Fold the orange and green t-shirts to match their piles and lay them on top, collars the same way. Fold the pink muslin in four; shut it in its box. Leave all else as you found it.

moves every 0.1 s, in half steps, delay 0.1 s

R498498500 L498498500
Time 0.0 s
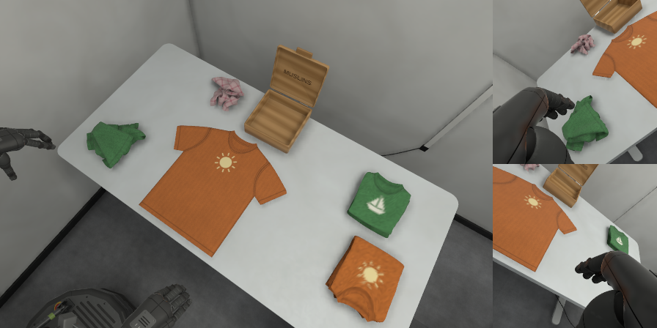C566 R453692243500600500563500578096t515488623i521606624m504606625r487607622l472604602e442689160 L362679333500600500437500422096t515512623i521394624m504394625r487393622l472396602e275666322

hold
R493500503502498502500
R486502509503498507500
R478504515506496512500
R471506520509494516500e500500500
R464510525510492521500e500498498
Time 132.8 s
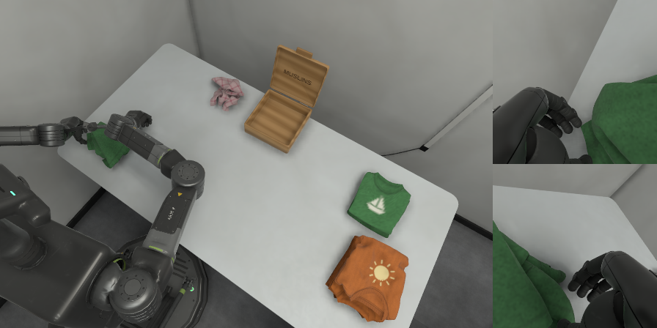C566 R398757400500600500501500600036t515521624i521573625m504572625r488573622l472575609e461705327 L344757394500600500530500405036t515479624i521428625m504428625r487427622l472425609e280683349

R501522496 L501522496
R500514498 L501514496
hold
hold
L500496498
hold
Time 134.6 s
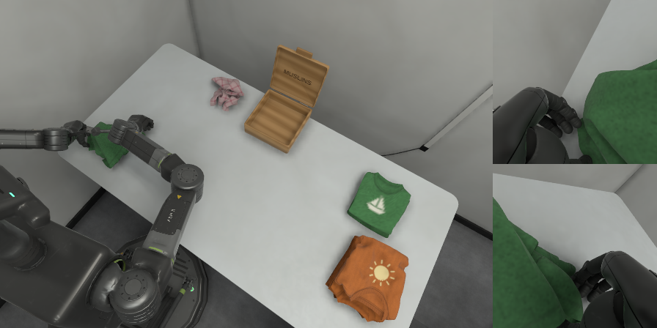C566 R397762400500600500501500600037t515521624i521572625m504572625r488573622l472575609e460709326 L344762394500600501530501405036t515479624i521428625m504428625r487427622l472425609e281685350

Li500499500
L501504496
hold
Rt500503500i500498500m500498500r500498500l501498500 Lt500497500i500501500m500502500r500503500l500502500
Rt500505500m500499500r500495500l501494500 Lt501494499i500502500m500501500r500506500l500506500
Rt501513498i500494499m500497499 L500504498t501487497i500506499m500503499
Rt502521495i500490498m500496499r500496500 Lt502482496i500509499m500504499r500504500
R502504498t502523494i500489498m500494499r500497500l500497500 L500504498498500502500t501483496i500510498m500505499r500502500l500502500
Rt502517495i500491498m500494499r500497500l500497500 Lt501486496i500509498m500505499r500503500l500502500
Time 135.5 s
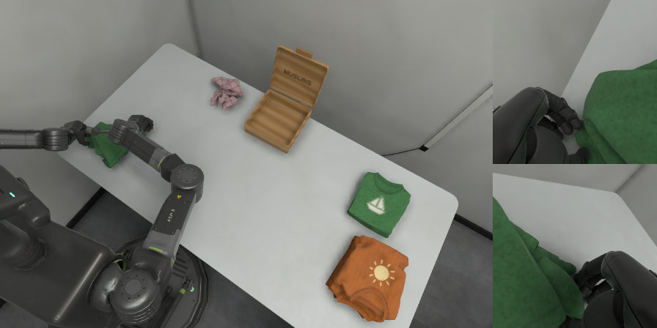C566 R397763400500600500501500600017t516535622i521565624m504569624r488568622l473570609e460709326 L344762394500600501530501405016t516464621i521434624m504431624r487433622l472431609e281685351

Ri499493498m500495499r500496500l500496500 Lt501491497i500507498m500506499r500504500l500504500
R503502497t500503500i500496500m500496500r500496500l500496500 Lt500496499i500504500r500504500l500504500
R503502497t499500501i500498500r500496500l500496500 L501502494t500499500m500503500r500504500l500504500
R503504497t499497502i500499501m500499501r500497500l500496500 Lt500502502i500502501r500503500l500504500
Rt499495502m500499501r500496500l500496500 L501504496t500504502i500500501m500500501r500503500
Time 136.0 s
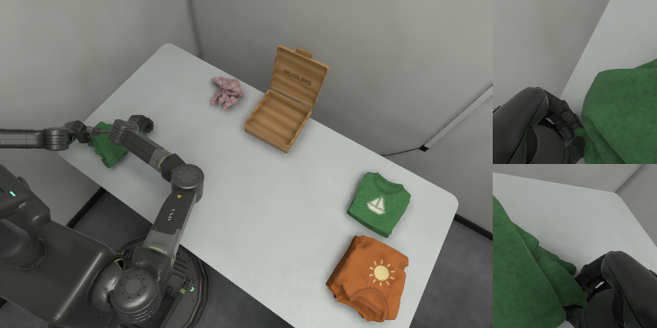C566 R397763400500600500501500600002t516543620i521559623m504562624r488562622l473564609e460709326 L344762394500600500530500405003t516457620i521440623m504438623r487438622l472436610e281685351

Rt499494502i500501501 Lt500506503i500499501l500503500
Rt500495502m500500501 L501506496m500500501r500502500
Rt500495502i500502501r500501500l500501500 Lt499505502i500498501r500500499l501500500
Rt500495502m500500501r500503500l500503500 Lt499506502i500498502m500501501r500498500l501497500
Rt500498501i500503501m500501501r500499500l500499500 L501504496t499502501i500497501m500499500r500501500l500501500
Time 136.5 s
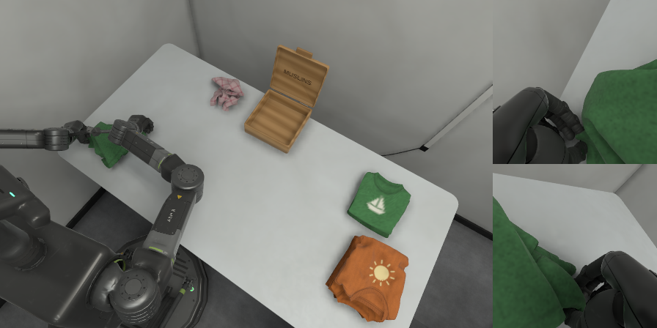C566 R397763400500600500501500600008t516537623i521559624m504562624r488560622l473562609e460709326 L344762394500600501530501405009t516463623i521441624m504438625r487440621l473438610e281685351

Rt500503499i500500501m500499500 Lt500496499i500499500m500501500
Rt500507498i500498499m500498499 Lt501492498i500501499m500502499r500503500l500503500
Rt501509497i500497499 Lt501492498i500502500
R503504497t501513496i500493498m500496499r500499500l500499500 Lt501488496i500505499m500503499
Rt502514495i500492498m500496499 Lt502485494i500508498m500504499
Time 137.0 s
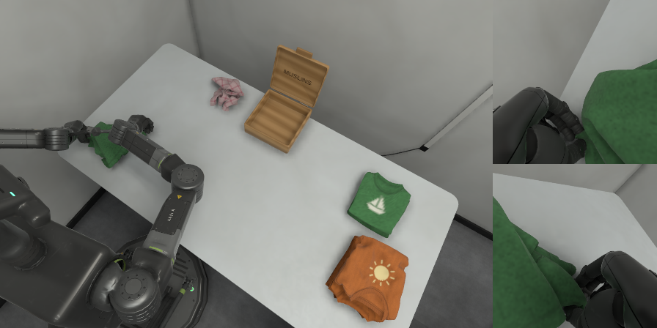C566 R397763400500600500501500600001t516543621i521559624m504559624r488558622l473560609e460709326 L344762395500600500530500405002t516458622i520442624m504440624r487442622l473440610e281685351

R501504496t502519491i499488496m500494498 Lt502480490i500511496m500506498r500501500l500501500
Rt503520490i499486495m500494498r500498500l500498500 Lt503479490i500513496m500505498
Rt503521489i499485495 L501504496t503479489i499514495m500504498r500502500l500502500
Rm500495498
Rt503521489m500494498r500499500l500499500 Lt504480489i499516494m500503499r500502500l500502500
